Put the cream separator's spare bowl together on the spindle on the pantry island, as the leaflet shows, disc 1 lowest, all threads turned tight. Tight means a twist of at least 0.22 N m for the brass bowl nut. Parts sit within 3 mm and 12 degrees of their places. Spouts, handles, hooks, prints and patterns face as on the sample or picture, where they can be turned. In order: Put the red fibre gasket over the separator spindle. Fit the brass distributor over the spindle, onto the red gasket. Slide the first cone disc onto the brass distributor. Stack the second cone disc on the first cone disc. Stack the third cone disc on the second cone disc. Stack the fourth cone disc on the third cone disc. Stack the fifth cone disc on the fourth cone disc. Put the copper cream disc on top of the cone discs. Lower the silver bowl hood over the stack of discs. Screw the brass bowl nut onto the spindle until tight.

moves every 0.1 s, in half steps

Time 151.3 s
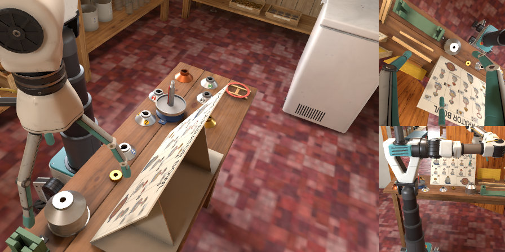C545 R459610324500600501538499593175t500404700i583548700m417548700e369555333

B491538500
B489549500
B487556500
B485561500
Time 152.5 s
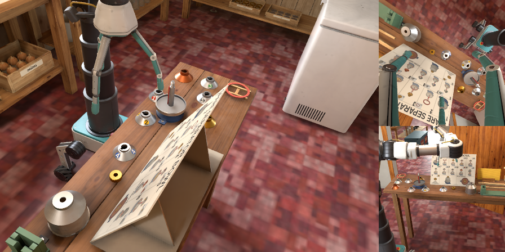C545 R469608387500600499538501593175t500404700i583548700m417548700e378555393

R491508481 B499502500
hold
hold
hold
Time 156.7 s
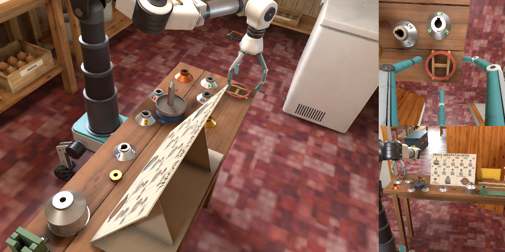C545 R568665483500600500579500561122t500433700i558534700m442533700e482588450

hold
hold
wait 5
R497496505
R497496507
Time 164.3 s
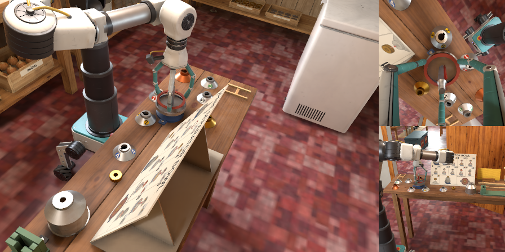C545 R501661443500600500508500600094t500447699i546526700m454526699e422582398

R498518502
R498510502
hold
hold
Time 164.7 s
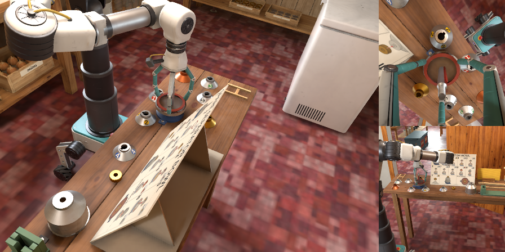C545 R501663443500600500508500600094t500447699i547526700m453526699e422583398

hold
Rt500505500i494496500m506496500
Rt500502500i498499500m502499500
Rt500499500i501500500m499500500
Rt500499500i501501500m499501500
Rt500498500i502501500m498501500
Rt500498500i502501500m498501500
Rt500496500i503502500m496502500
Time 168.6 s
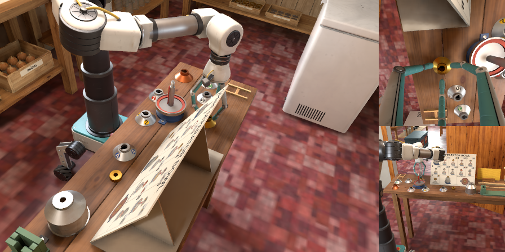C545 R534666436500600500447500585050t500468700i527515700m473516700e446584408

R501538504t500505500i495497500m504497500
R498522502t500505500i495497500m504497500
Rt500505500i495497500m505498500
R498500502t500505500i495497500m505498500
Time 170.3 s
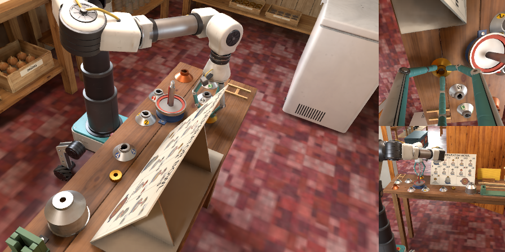C545 R534663436500600500456500590027t500480699i515510699m484511699e446584408

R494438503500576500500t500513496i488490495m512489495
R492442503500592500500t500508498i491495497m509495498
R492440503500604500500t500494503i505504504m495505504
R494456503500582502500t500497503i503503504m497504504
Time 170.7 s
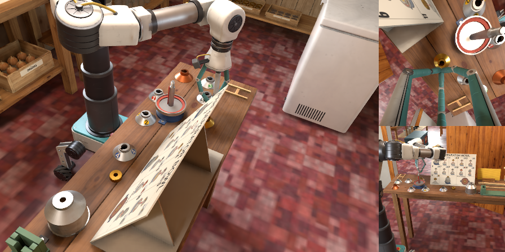C545 R533653436501600500503500600002t500491697i505502696m494503697e445581407

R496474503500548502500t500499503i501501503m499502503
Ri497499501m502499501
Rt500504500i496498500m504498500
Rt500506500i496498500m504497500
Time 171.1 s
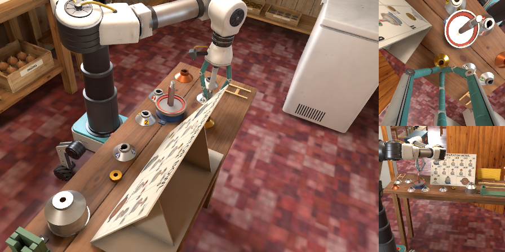C545 R533650436500600500524500597003t500490700i505503700m493504699e446581407

Rm504497500
R498506502t500494500i507504500m495503500
R498520502t500487499i512507499m489506499
R498538500500496500500t500483500i516509500m485509500
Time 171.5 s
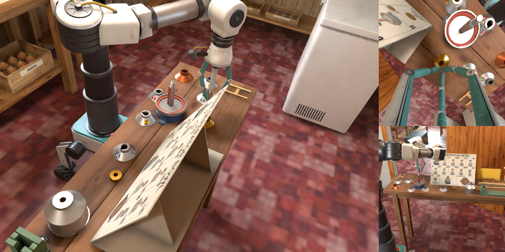C545 R533651436500600500524500597013t500486700i511506700m489506699e446581407

R498556500500490500500t500483500i516509500m484509500
R498560500500488500500t500485500i514508500m486508500
R498550502500490498500t500491500
R498532502
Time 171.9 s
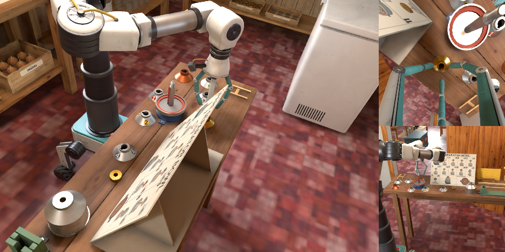C545 R533661436500600500519500598054t500466700i529517700m471516700e445585408

R498518502m499501500
hold
hold
R498498502
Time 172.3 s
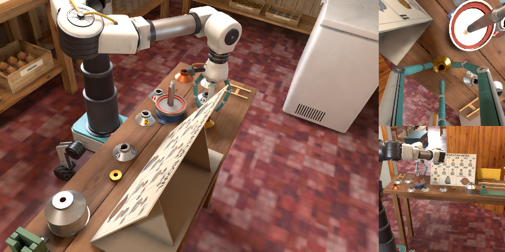C545 R533663436500600500518500598056t500466700i530517700m470517700e444586408

hold
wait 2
R498516502t500503500i497498500m503499500
R498532500t500506500i495497500m504497500
R498542502m504497500
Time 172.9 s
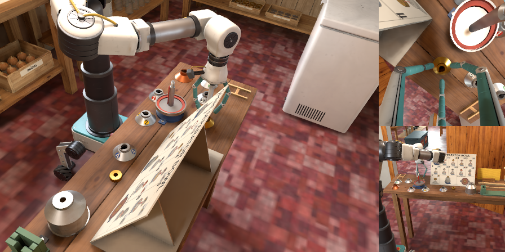C545 R532667435500600500518500598048t500470700i526515700m473515700e444587409

R498536502t500506500i495497500m504497500
R499524504t500506500i495497500m505498500
R498510502t500506500i495497500m505498500
R498502502500500500500t500506500i495497500m504498500
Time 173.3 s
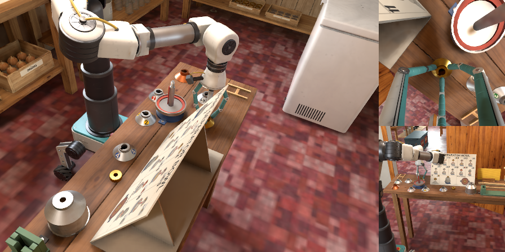C545 R532671435500600500518500598036t500477700i521512700m478513700e444590410

R498498502t500506500i495497500m504497500
Rt500506500i495497500m504497500
Rt500500499i500500499m500499500
Rt500505498i494496498m506497498
Rt500510497i488493496m512493496
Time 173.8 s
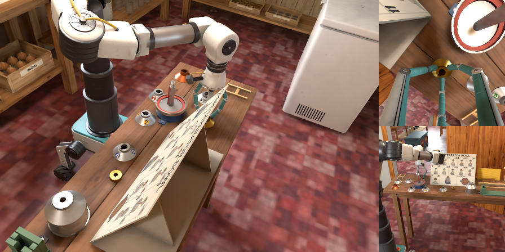C545 R532671435500600500518500598028t500481699i518510699m481511700e444590410

Rt500512496i486492495m514492495
Rt500509497i489494496m511493496
R499486504
R499468504498502500500t500508498
R500450502498510500500m512493496
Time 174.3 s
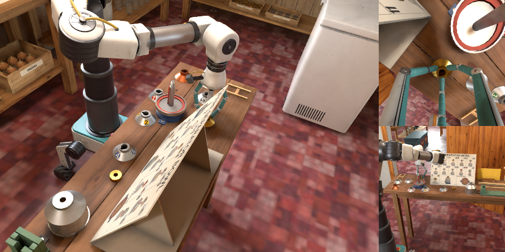C545 R532670436500600500518500598027t500482699i517510699m481511699e444589409

R498440502500524500500
R498436502500544500500
R494436503500566500500t500509497i488494496m513492495e499482492
R494434503500586500500t500511497i486493495m515491495e499484492
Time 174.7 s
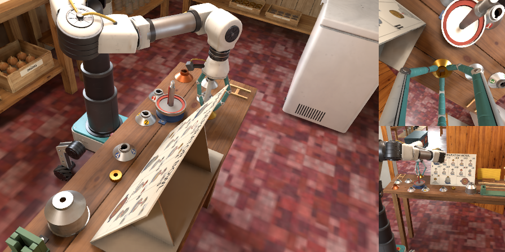C545 R532660436500600500539500592027t500482699i517510699m481511699e444586408

R492436503500602500500t500512496i484492494m516490494e499488494
R493436505500610500500e499492496
R491436506500614500500i485492495e499492496
R487436506500616500500t500511497m516491494
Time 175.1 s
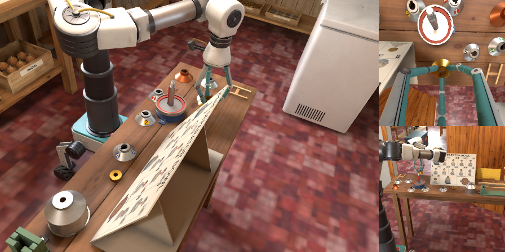C545 R531651436500600500580500560027t500483699i517510699m481511699e444585407

R483438505500618500500
R479440508500618502500
R477442508500616502500e492476487
R473444511500616500500e486464480
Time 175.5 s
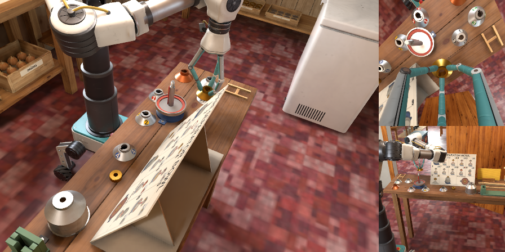C545 R528640437500600500599500488027t500482699i517510699m481511699e443583406

R465446510498616500500e479450473
R456456514500618500500e473462474
R450464515500618500500e468476477
R446476516500618500500
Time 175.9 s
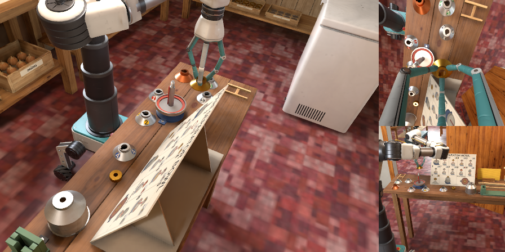C545 R522632438500600500570500428027t500482699i517510699m481511699e439577402

R444484516500616500500
R440492519500612500500e455486477
R440494517500604500500e455480477
R440496517500588502500e455480477
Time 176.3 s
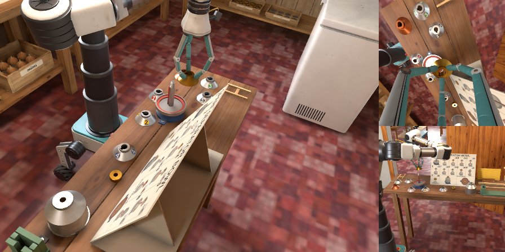C545 R512631441500600500512500401027t500482699i517510699m481511699e432575399

R440496517500568502500
R446504516500546502500
R456512514
R470514512500510500500m517490494
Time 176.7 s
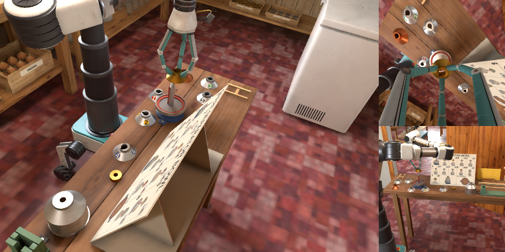C545 R503632443500600500480500402027t500482699i517510699m481511699e426575397

R485510507
R495502505500502500500
hold
hold
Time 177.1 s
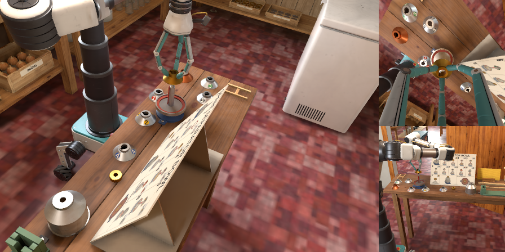C545 R501633444500600500478500402027t500482699i517510699m481511699e425575397

hold
R498520502
R498542502500498500500
R499562504
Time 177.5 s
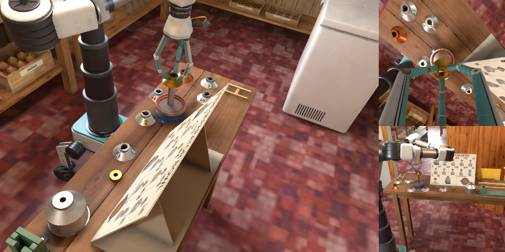C545 R501638444499600500478500402027t500482699i517510699m481511699e424577397

R498564502
R499564504500498498500
R498560502
R498568502
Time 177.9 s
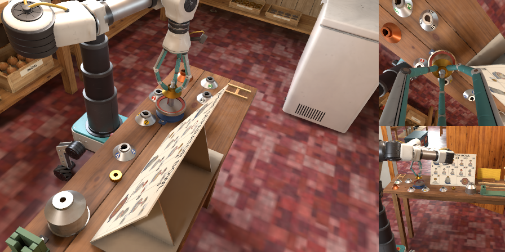C545 R501648444500600500479500402027t500482699i517510699m481511699e423581398

R498576502
R498570502
R499554504
R498530502
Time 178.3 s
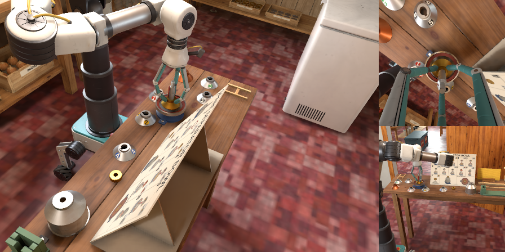C545 R501660444500600500479500402027t500482699i517510699m481511699e421586399

R499512504e498498500
hold
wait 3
R498496502t500505499i492496498m509495497
R498492502t500501500i500500501m500500501
